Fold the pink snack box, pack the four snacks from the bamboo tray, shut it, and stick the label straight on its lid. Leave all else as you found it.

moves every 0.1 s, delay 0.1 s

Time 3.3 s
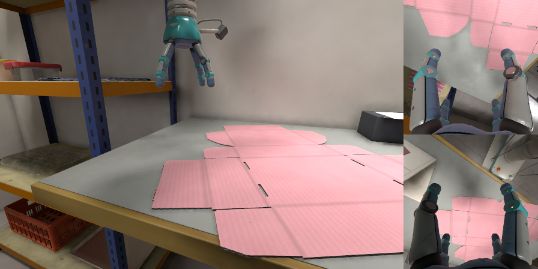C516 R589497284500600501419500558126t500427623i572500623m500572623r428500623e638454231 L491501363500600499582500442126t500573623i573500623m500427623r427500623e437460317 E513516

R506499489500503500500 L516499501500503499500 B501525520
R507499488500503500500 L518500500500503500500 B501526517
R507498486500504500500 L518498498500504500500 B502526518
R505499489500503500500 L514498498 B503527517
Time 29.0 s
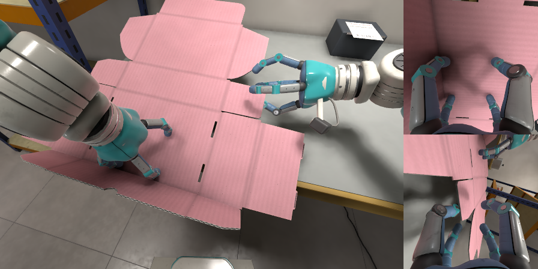C551 R530559330410530531491417555044t500475623i532500623m500532623r468500623e593539242 L470576305509592538448472581096t500554623i555500623m500445623r446500623e409484298 E501551

Rt500509499i492500498m500492498r508500498
Rt500507499i492500497m500492497r508500497
Rt500507500i492500497m500492497r508500497 Lr499500500
Rt500507500i492500497m500492497r508500497
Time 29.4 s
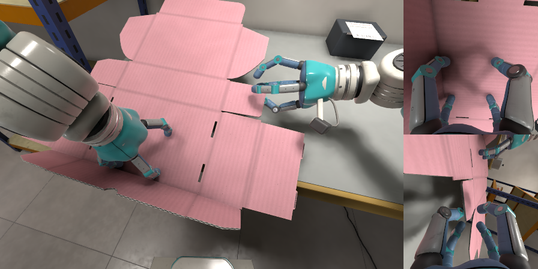C551 R530559330410530531491417555025t500484622i523500620m500523620r478500620e593539242 L470576305510592538448472581096t500554623i555500623m500445623r446500624e409484298 E501551

Rt500507499i493500497m500493497r508500497 Lt500501500
Rt500509497i493500497m500493497r507500497 Li499500500
R500498500i494500498m500494498r507500497
Rt500505498i494500498m500494498r506500497
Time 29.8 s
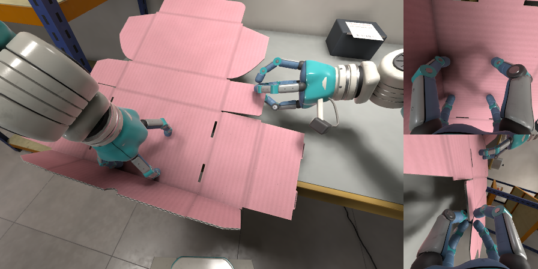C551 R530559330410530531491417555010t500492622i515500616m500515617r486500617e593539242 L470576305510592538448472581096t500555623i555500623m500445623r446500623e409484298 E501551

R500498501i495500498m500494498r506500498
Ri494500498m500494498r506500498
Rm500494498r505500498
Rm500494497r506500497 Lr499500500
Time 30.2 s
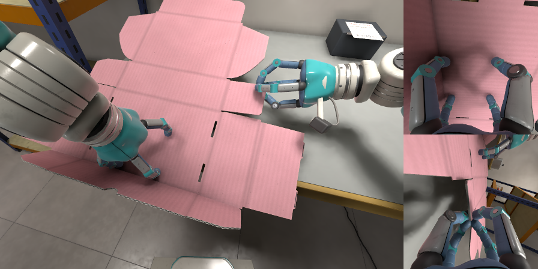C551 R530559330410530531491417555002t500493622i511500616m500509615r492500615e593539243 L470576305510592538448472581096t500555623i555500623m500445623r445500623e409484298 E501551

R499497499501501495500m500494497r506500497 L500504502499500500500
R495493497505502482500t500503498i496500498e509498498 L500508504494500501500r499500499
R490489494506502469500t500504498i497500498m500494497r506500497e513495503 L500511506490500502500
R485490492502502463500e507491516 L500512507487500503500
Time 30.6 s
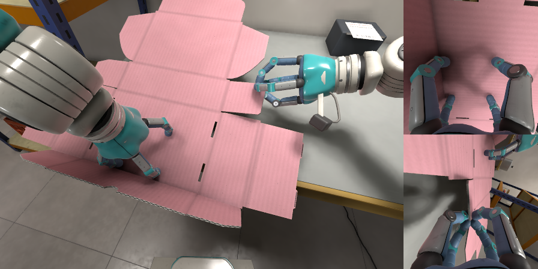C550 R529557330417544534478417551001t500492622i510500616m500507615r492500615e595538242 L471576306508594533448476582097t500555623i555500622m500445623r445500623e409483299 E501551

R482494492496502462500e496489532 L500512507486500503500
R479498493487501462500e481484548 L500512507485500503500r500500501
R478502492479502463500r507500496e466479557 L500512506486500503500t500499501i499500502
R478505491472504467500m500496498r507500495 L499513506488500502500
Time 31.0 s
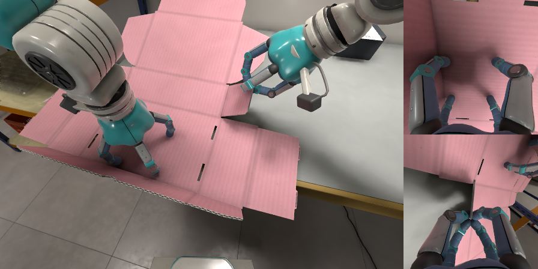C550 R523555327453583529440445559001t500492622i511500616m500507615r493500615e594533255 L471576306502599513449490585097t500555623i555500622m500445623r445500622e414477301 E501551

R479508490467507473500r505500497 L499513505491500501500i498500502r499500502
R478510489464511478500e447470542 L499513504494500500500i497500502
R478511488464515483500i498500499m500497499r504500498e455466536 L498513503497500499500m500502501
R479513487468520488500m500496500r505500499e466469526 L497513501499500499500i495500502
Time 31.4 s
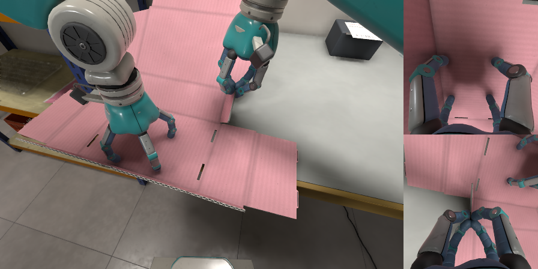C550 R515556324487599490439500579001t500492622i510500616m500507612r493500612e574521277 L472576307500600501449499586097t500555623i558500622m500444623r447500623e417475302 E501551

R482517489477524491500m500498501e475483512 Li494500502
R484520489491527493500 Li493500502r496500500
R486524487503528493500r502500501 Li492500502
R489527487512527493500 L497513501
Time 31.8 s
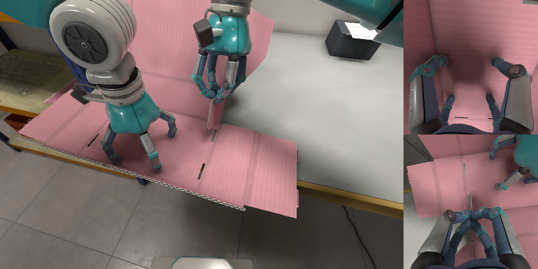C550 R507556320490596473471523593000t500492622i511500616m500506610r494500610e564512285 L472576308500600501449499586097t500555623i558500622m500444623r447500623e417475303 E501551

R493530490516523493500 Li491500502m500502500
R499532492514514494500 Lr495500500
R505532495510506496500 Li490500502
Rr502500502 Lt500499500i489500503r495500501
